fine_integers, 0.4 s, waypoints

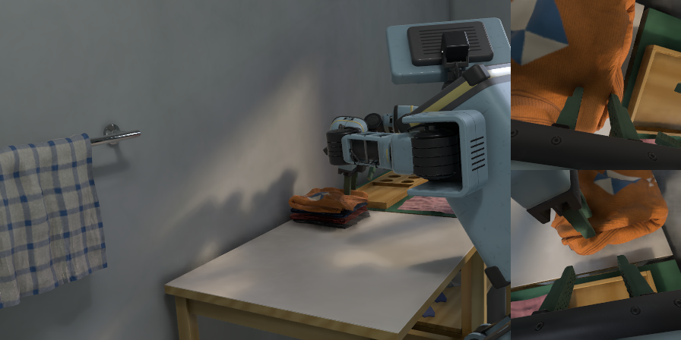R 600 -251 866, -9 64 -76, 99 15 0, 60. L 581 -157 838, 20 -11 -97, 14 -98 14, 36. Base. Camera -501 1437 1280, 68 -71 -18, -73 -68 -7
59966,-25133,86602,-16582,-19252,-6116,5963,58078,-15697,83771,29913,2250,2827,3585,0,0,0

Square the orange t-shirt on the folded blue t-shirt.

59966,-25140,86604,-16583,-19253,-6117,5963,58081,-15693,83792,29912,2250,2828,2308,-10,15,1
